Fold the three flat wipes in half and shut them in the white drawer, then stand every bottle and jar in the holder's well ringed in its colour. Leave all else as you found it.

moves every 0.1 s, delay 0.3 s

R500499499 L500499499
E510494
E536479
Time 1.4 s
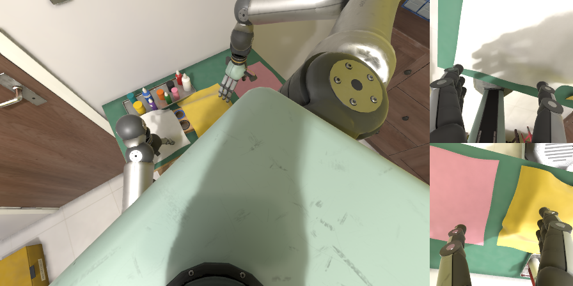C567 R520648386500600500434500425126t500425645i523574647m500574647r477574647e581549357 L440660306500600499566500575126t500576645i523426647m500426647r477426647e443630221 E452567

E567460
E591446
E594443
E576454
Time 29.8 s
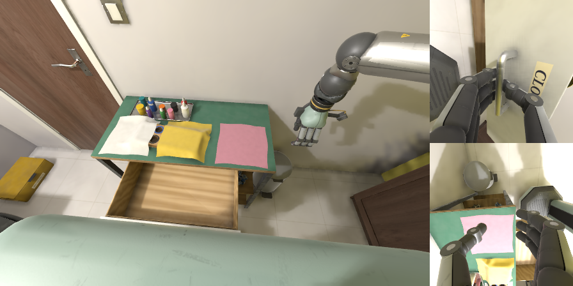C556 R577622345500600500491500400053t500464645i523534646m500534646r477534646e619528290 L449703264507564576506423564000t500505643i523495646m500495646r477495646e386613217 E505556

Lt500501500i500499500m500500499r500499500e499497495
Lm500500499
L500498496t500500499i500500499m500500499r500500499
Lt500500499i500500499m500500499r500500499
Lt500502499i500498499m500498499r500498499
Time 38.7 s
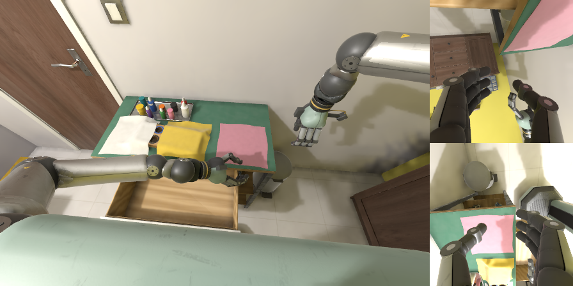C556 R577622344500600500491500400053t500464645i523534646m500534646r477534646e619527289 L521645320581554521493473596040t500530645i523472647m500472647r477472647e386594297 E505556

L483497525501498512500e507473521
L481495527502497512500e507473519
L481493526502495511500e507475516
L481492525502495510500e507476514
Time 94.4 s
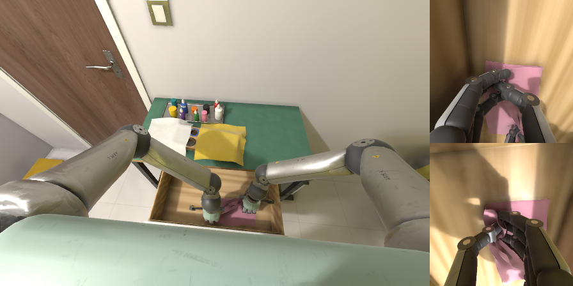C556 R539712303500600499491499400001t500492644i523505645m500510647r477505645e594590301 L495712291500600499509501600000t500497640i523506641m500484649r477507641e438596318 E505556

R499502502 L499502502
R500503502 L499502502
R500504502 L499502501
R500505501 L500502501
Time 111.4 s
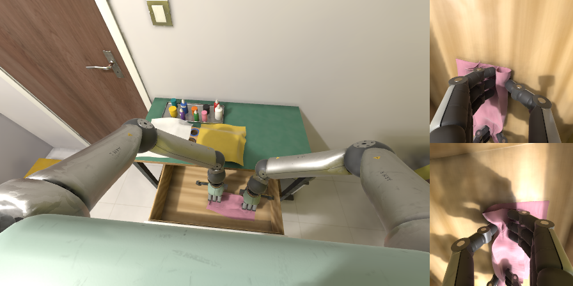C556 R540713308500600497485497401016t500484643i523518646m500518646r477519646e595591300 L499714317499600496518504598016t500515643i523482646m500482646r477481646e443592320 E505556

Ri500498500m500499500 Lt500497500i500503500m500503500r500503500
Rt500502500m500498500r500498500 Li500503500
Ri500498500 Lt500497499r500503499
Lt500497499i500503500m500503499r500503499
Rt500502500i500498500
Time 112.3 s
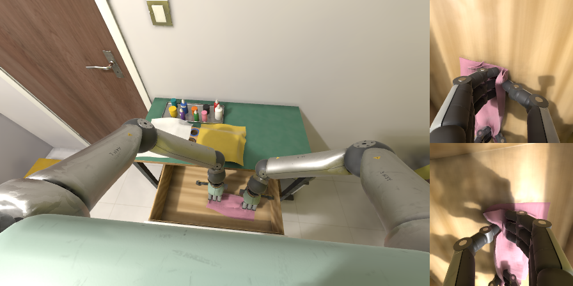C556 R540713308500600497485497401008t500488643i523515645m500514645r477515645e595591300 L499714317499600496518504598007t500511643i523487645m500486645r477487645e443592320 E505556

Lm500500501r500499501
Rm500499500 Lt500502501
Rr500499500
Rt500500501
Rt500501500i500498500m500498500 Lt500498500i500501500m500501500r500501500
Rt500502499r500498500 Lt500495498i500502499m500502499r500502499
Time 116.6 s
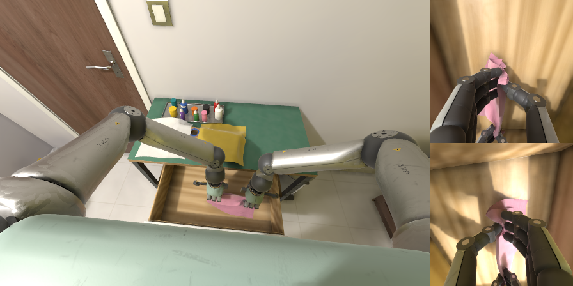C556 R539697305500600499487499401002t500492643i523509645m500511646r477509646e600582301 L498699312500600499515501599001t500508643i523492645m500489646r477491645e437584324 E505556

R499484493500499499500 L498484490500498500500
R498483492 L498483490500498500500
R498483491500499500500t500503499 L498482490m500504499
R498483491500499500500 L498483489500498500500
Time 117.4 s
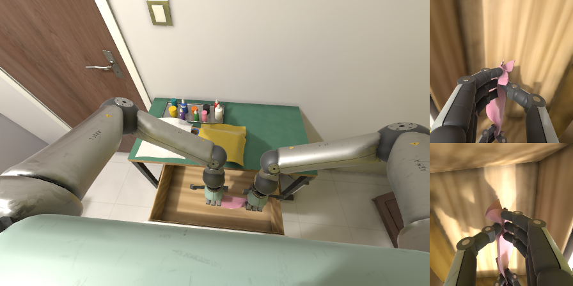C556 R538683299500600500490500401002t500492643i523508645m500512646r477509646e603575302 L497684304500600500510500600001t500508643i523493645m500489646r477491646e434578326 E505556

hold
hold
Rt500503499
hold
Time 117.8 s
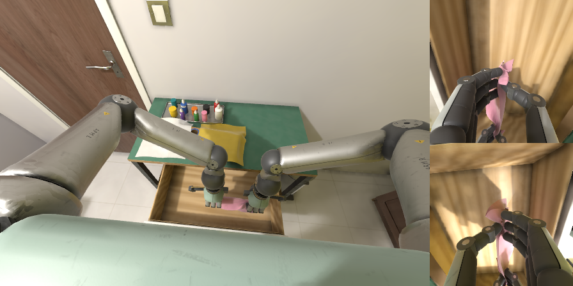C556 R538680298500600500490500400002t500492643i523508645m500512646r477509645e603574302 L497681302500600500509500600001t500508643i523493645m500489646r477492646e434577327 E505556

hold
Ri500499500
hold
hold
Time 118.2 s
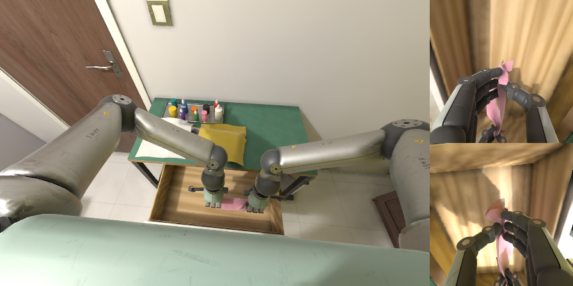C556 R538680298500600500491500400002t500492643i523508645m500512647r477508645e603574302 L497681302500600500509500600001t500508643i523493645m500489646r477492646e434577327 E505556

hold
hold
hold
hold
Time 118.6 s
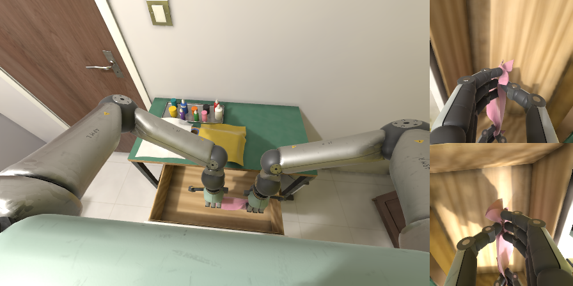C556 R538680298500600500491500400002t500492643i523508645m500512647r477508645e603575302 L497681302500600500509500600001t500508643i523493645m500489646r477492646e434577327 E505556

hold
hold
R499500496 L499501496
R499502492e498500501 L499503492
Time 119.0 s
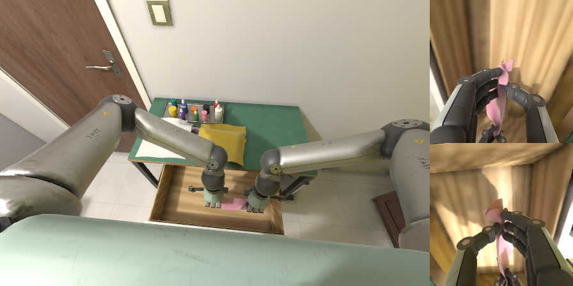C556 R538680298500600500491500400002t500492643i523508645m500512647r477508645e603575302 L497681302500600500509500600001t500508643i523493645m500489646r477492646e434577327 E505556

R499504489 L499504489
R498505488 L498505488
R498506487 L498506487
R498506489 L499506488
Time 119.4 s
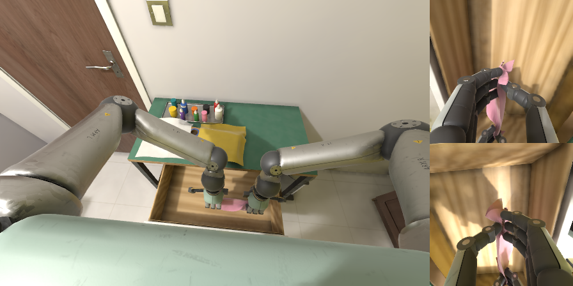C556 R538680296500600500491500400002t500492643i523508645m500512647r477508645e603575303 L497682300500600500509500600001t500508643i523493645m500489646r477492646e435578326 E505556

R499506491 L499506491
R500506493 L499507494
R500507497 L499507497e503501500
R500508500501500500500 L500507500501500500500e503502500
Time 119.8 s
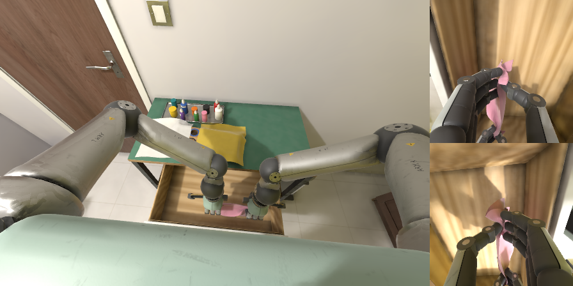C556 R537684291500600500491500400002t500492643i523508645m500512647r477508645e602579302 L496685295500600500509500600001t500508643i523493645m500489646r477492646e436582325 E505556

R500508502503500500500 L500508502503500500500e501504499
R500508502504500499500 L499509502504500500500
R500508503504500499500 L499509503504500499500
R499509504504500500500 L500509504504500499500r500501500
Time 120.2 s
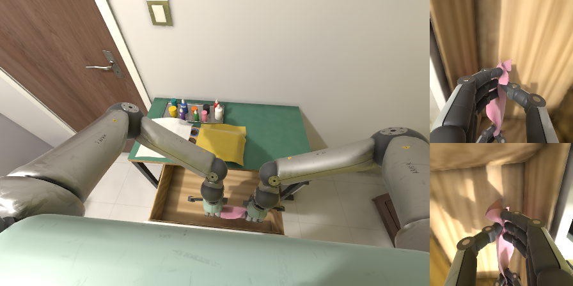C556 R538687290500600501491501400002t500492643i523508645m500512647r477508645e602581301 L496688295500600501509499600001t500508643i523493645m500489646r477492646e437583324 E505556

R500509505504500500500 L500508505504500500500
R500508505503500500500 L500508506503500500500
R501508507503500500500 L500508507503500499500
R500508508504500500500 L500508508504500499500
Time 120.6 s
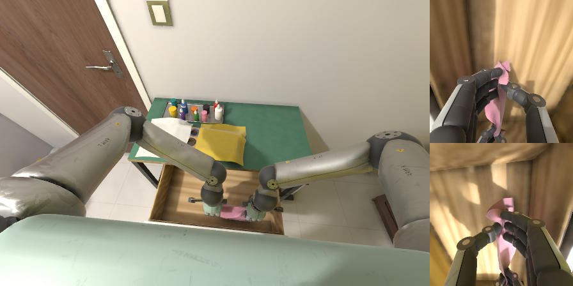C556 R538691292501600506491506401002t500492643i523508645m500512647r477508645e601583300 L496692296501600507509493599001t500508643i523493645m500489646r477492646e438585324 E505556

R500507508504500499500 L501508509504500500500
R501508510504500499500 L501508510504500500500
R501508511503500500500 L500507510503500499500
R500507511504500500500 L500507510503500499500
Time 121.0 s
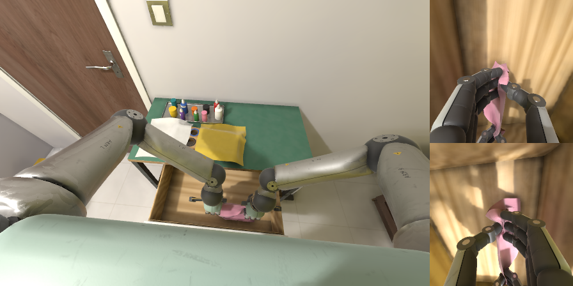C556 R538694295501599511491511401002t500492643i523508645m500512647r477508645e601585299 L497696300501599511509489599001t500508643i523493645m500489646r477492646e438587323 E505556

R500507511504500500500 L501508511504500500500
R501507511503500500500 L501508511504500500500
R501507511503500500500 L501507512503500499500
R501507511504500499500 L501507512503500499500
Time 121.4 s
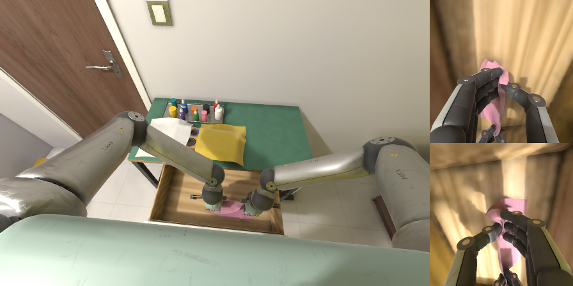C556 R538698300502599517491517402002t500492643i523508645m500512647r477508645e601586299 L497699305502599516509484598001t500508643i523493645m500489646r477492646e438588322 E505556

R500507511504500499500 L500507511504500500500
R500507511503500500500 L500507511504500500500
R501507511503500500500 L500506511503500499500
R502507511504500500500 L501507511503500499500
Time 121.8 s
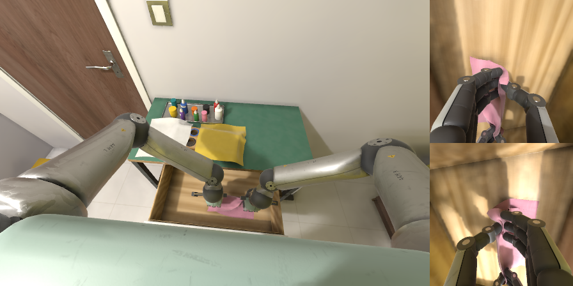C556 R539702306502597522491522403002t500492643i523508645m500512647r477508645e600588299 L498703311502598522509478597001t500508643i523493645m500489646r477492646e439590322 E505556

R500507512504500500500 L501507512503500500500e506500500
R501507513503500499500e501507495 L501507512504500500500e505501499
R501507512503500499500e501508494 L501507513504500499500e498506497
R501507511503500500500 L501507512503500499500e494510495
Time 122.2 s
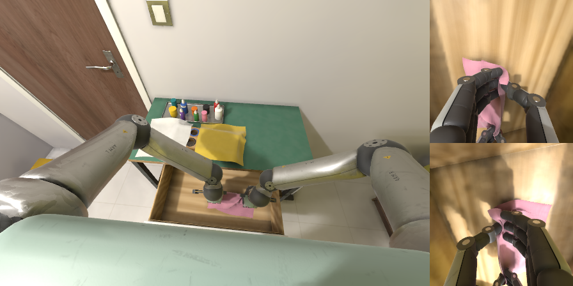C556 R540705311502596526491526404002t500492643i523508645m500512647r477508645e599588299 L498706315503597526509474596001t500508643i523493645m500489646r477492646e439590321 E505556

R500506512504500500500 L501506511503500499500e496508496
R501505510 L500505510503500500500
R501504508502500500500 L500505508502500500500
R500503506502500500500 L500503506502500500500
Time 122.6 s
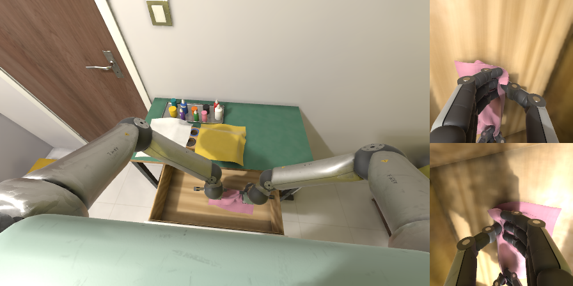C556 R540709317503595531491531405002t500492643i523508645m500512647r477508645e599591298 L499710322503595531509469595001t500508643i523493645m500489646r477492646e439593320 E505556

hold
L499500500
hold
hold
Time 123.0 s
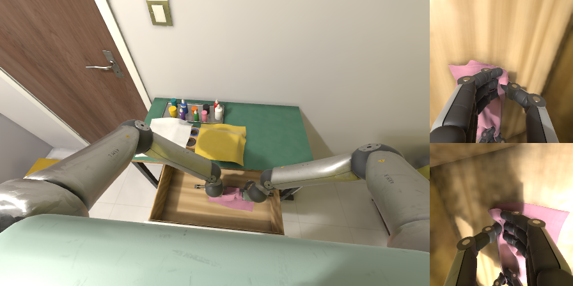C556 R541711321503594534491534406002t500492643i523508645m500512647r477508645e598592298 L499712325503594534509466594001t500508643i523493645m500489646r477492646e440593319 E505556

R500499500 L500499500t500497499
R500498501 L500498501t500498499m500503499
R500498502t500501500i500501500m500497499r500501501 L500498502t500499500i500499500m500502499r500499500
R499498502t500497501i500503501m500499499r500503501 L500498502t500503501i500497501m500501500r500497501
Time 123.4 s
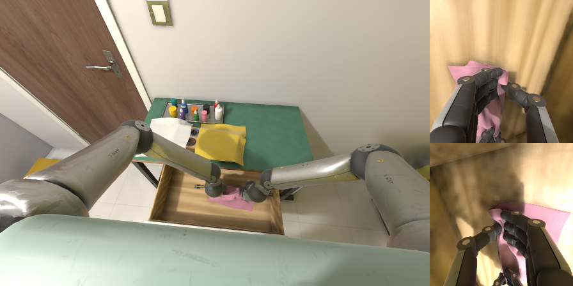C556 R541711321503594534491534406002t500492643i523508645m500512647r477508645e598591298 L499712325503594534509466593001t500508643i523493645m500489646r477492646e440594320 E505556

R499498502t500493502i500506501m500502500r500505502 Lt500507502i500493502m500497501r500494501
R500498502i500504501m500501500r500503501 L499498501t500506502i500496502m500499501r500496501
R500498501t500492501i500506501m500504500r500505501 L499498502t500508501i500494500m500495500r500494500
R500498501t500497500i500502500m500501500r500502500 L500498502t500503501i500498500m500499500r500499500
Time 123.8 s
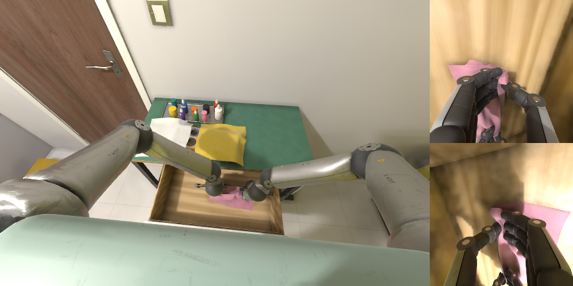C556 R541710322503594534491534406004t500490644i523510646m500512646r477511646e598591298 L499711326503594534509466593004t500510644i523490646m500489646r477490646e440593320 E505556

R500498501t500495500i500505500m500504500r500505500 L500499501t500505500i500496500m500496500r500496500
R500499501m500504500 L500499501t500504500i500496500m500496500r500496500
R499499501
R499499500
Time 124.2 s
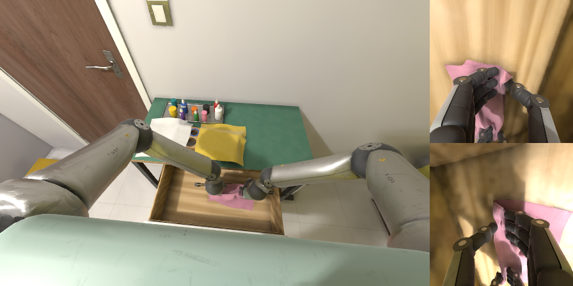C556 R541710323503594534491534406013t500484645i523515646m500514646r477515647e598591298 L499711327503594534509466593013t500516645i523486646m500486647r477486646e440593320 E505556

hold
hold
hold
R500499501501500500500 L500499501501500500500
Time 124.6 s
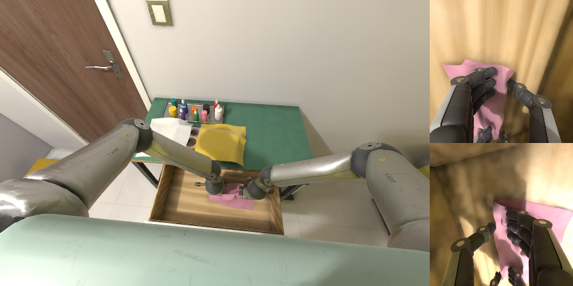C556 R541709323503594534491534406019t500481645i523518646m500518647r477518647e598591298 L499711328503594534509466593020t500519645i523482646m500482647r477482646e440593320 E505556

R500499503503500500500 L500499503503500499500
R500499505504500499500 L500499505504500499500
R500499506504500499500 L499498506504500500500
R500499505503500500500 L500498505503500500500
R500498503502500500500t500498500i500501500m500501500r500501500 L500498503502500500500t500501500i500499500m500499500r500499500
R500496500 L500496500
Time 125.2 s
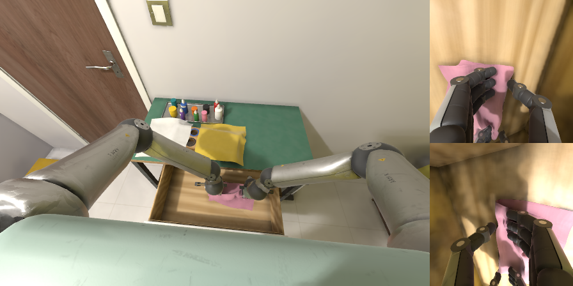C556 R541709325504593538491538408019t500481645i523518646m500518647r477518647e597591298 L500711330504592538509462592020t500519645i523482646m500482647r477482646e440593320 E505556

R500493498i500502500r500502500 L500494498t500502500i500498500
R500490496t500498500i500502500m500502500r500502500 L500491496m500499500r500498500
R499488494i500502500r500502500 L499488495m500499500
R498487493499500500500t500498500i500502500m500502500r500502500 L498486493499500500500t500502500i500498500m500498500r500498500
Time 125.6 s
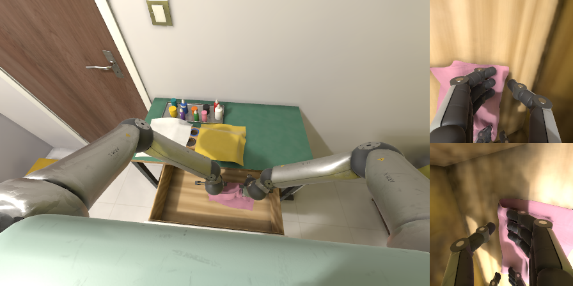C556 R541708326504592540491540409021t500480645i523518646m500519647r477518647e598590298 L500710331504592540509460591021t500520645i523482646m500481647r477481646e440592320 E505556

R499486493 L498486492
R499485491497500500500t500496500i500504500m500504500r500504500 L499485490497500500500t500504500i500496500m500496500r500496500
R498485487495500500500t500498500i500502500m500502500r500502500 L499485487495500500500t500501500i500499500m500499500r500499500
R498484484493500501500t500496500i500504500m500505500r500504500 L498484485493500501500t500504500i500496500m500496500r500496500
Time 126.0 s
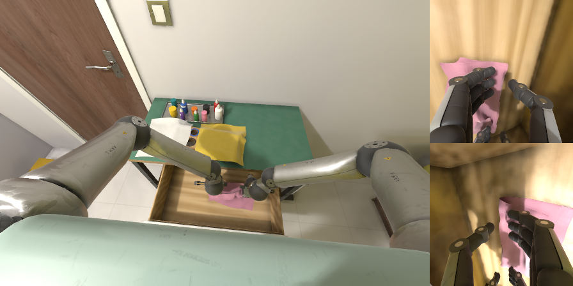C556 R541703324504592539491539408025t500478645i523520647m500520647r477520647e601588298 L499705328504592539509460591024t500522645i523480646m500480647r477479646e438590321 E505556

R498484482491500501500t500499500i500501500m500501500r500501500e503492502 L498484482491500501500t500501500i500499500m500499500r500499500
R497483480489500501500t500496500i500504500m500504500r500504500 L499483480489500501500t500505500i500496500m500495500r500496500
R497483479488500501500t500498500i500501500m500501500r500501500 L498483479488500501500t500501500i500499500m500499500r500499500
R498484480489500501500t500495500i500505500m500504500r500505500 L497484479489500501500t500504500i500496500m500496500r500496500
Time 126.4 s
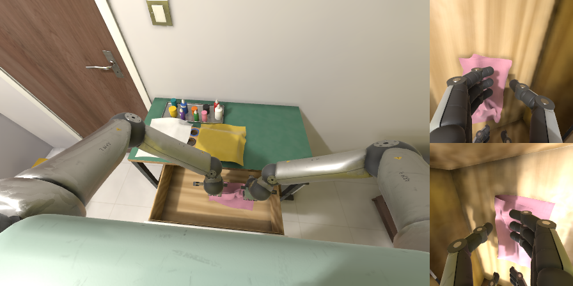C556 R540698319503594533491533406030t500475645i523523647m500523647r477523647e603587297 L499699323503594533509467594028t500524645i523478646m500478647r477477647e436589322 E505556

R498485482489500500500t500499500i500501500m500501500r500501500 L497485481490500501500t500501500i500499500m500499500r500499500
R498488484491500500500t500496500i500504500m500504500r500504500 L499488484491500501500t500504500i500496500m500496500r500496500
R498491488493500500500t500493500i500506500m500507500r500506500 L499491488493500501500t500507500i500493500m500493500r500494500
R499495493i500507500r500507500 L499495494t500508500i500492500m500493500r500493500
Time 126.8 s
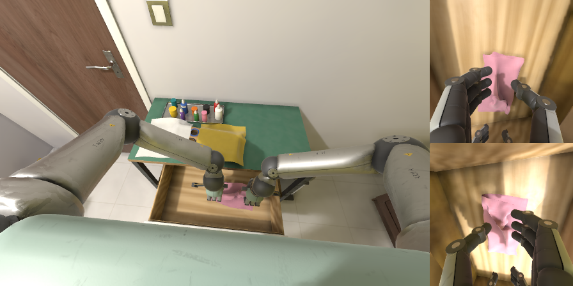C556 R539690309501599515491515402037t500472645i523527647m500527647r477527647e604582299 L498692313502599515509485598036t500527645i523474647m500474647r477474647e433585323 E505556

L499498498
Lr500497500
hold
R499500500t500502500i500498500m500498500r500498500
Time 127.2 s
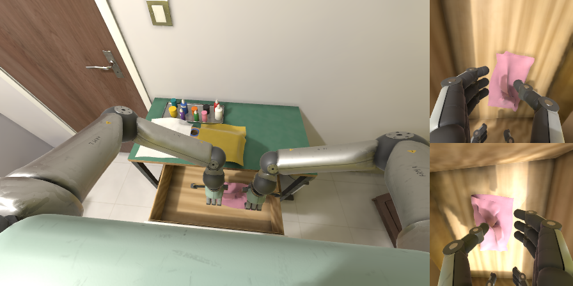C556 R539687305501600507491507401049t500466645i523533647m500533647r477533647e604581299 L498689309501600507509493599048t500533645i523467647m500468647r477468647e433584324 E505556

R499503502501500500500i500499500m500499500
R498506504502500500500t500506499i500497499m500497499r500497499
R497509506503500500500t500503500i500497500m500497500r500497500
R496510508504500500500t500505500i500495500m500495500r500495500
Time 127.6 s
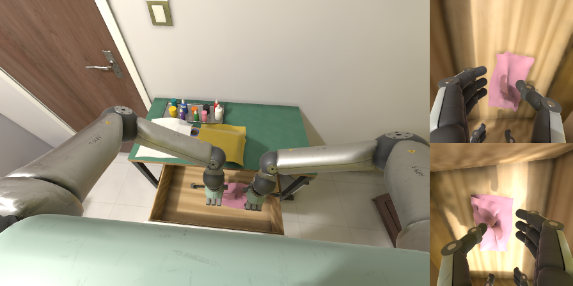C556 R539688305501600508491508401049t500466645i523533647m500533647r477533647e604582299 L498688309501600507509493599051t500536645i523466647m500466647r477466647e433584324 E505556

R497512509504500500500t500504500
R496513509504500500500t500505500i500495500m500495500r500495500
R496513509504500499500t500505500i500495500m500495500r500495500
R497513509504500499500t500505500i500495500m500495500r500495500
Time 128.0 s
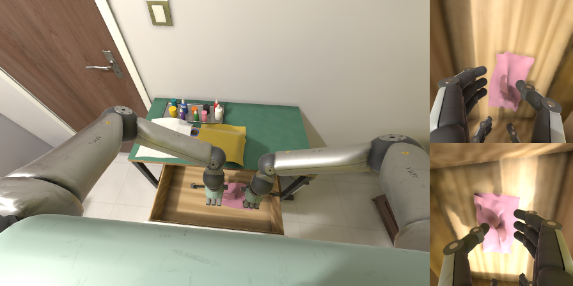C556 R538692309501599512491512401042t500470645i523530646m500529647r477529647e602584299 L498689309501600507509493599052t500536645i523466647m500466647r477466647e433584324 E505556

R497514509504500500500t500505500i500495500m500495500r500495500
R497513509504500500500t500505500i500495500m500495500r500495500
R497512507503500500500t500504500i500495500m500495500r500495500
R498512506t500504500i500495500m500495500r500495500
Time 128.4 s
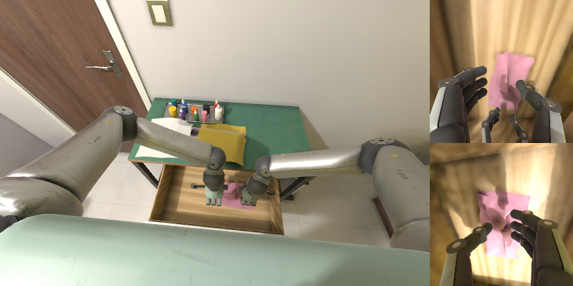C556 R536699314502598518491518402030t500476645i523523646m500523646r477523647e599588299 L498689309501600507509493599052t500536645i523466647m500466647r477466647e433584324 E505556

R498511505t500504500i500495500m500496500r500496500
R498510504i500499500m500499500r500499500
R499509503t500501500i500499500m500499500r500499500
R500509503
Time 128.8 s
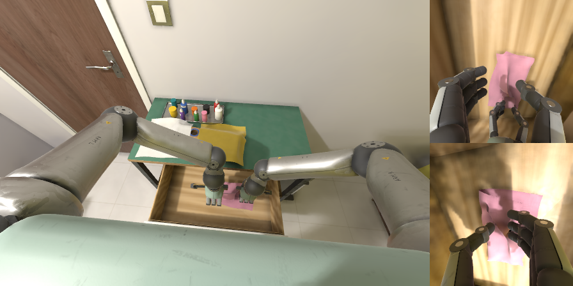C556 R536704317502598520491520403020t500480645i523518646m500518646r477518647e597591299 L498689309501600507509493599052t500536645i523466647m500466647r477466647e433584324 E505556

R500508502t500504499i500498500m500498500r500497500e494502502
R499507501t500501500i500499500m500499500r500499500
R499505501t500504499i500498499m500498499r500498499
R499504499t500499501i500499500m500500501r500501500
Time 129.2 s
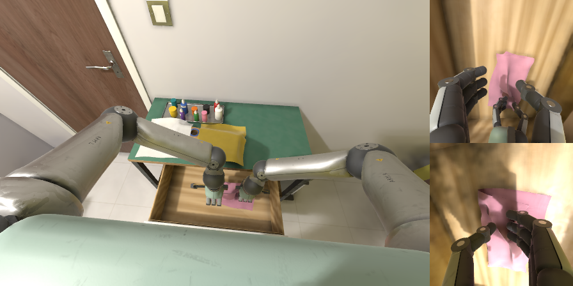C556 R535709318502598520491520402017t500482645i523517646m500517646r477516647e595592299 L498689309501600507509492599052t500536645i523466647m500466647r477466647e433584324 E505556

R500502499i500500501m500500501r500501500
R500502499i500500501
R500502499
R500502499
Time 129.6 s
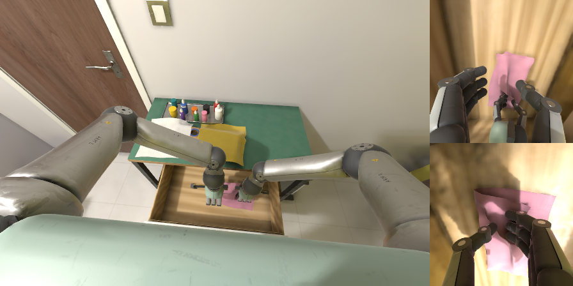C556 R535711319502598520491520403015t500483645i523516646m500516647r477516646e594593299 L498689309501600507509493599052t500536645i523466647m500466647r477466647e433585324 E505556

hold
hold
R499500500
hold
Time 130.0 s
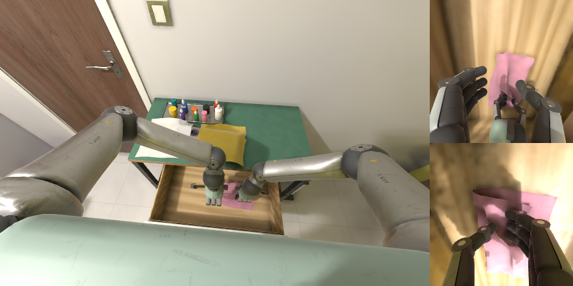C556 R535712319502598520491520403016t500482645i523516647m500516647r477516646e594594299 L498689309501600507509493599052t500536645i523466647m500466647r477466647e433585324 E505556

hold
R500499499m500500499
hold
R500500498
hold
R500500497
R500499496i500501500
R501499495
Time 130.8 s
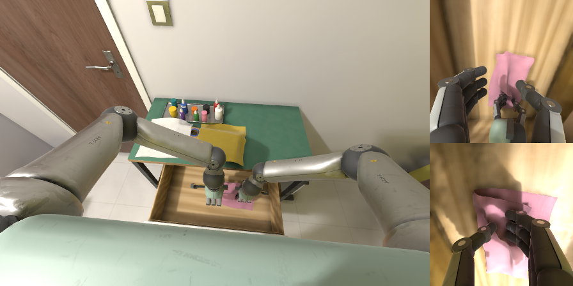C556 R535712319502598520491520403015t500482645i523515647m500516646r477516646e594594299 L498689309501600507509493599052t500536645i523466647m500466647r477466647e433585324 E505556

R501500495
R500500496
R500499495
R501499494
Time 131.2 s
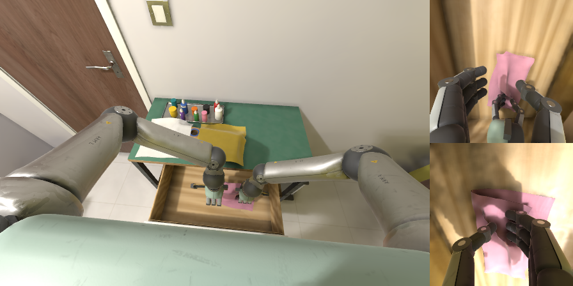C556 R536712317502598520491520403015t500482645i523516647m500516646r477516646e594594298 L498689309501600507509493599052t500536645i523466647m500466647r477466647e433585324 E505556

R501499494
R500499495
R500499496
R500500496
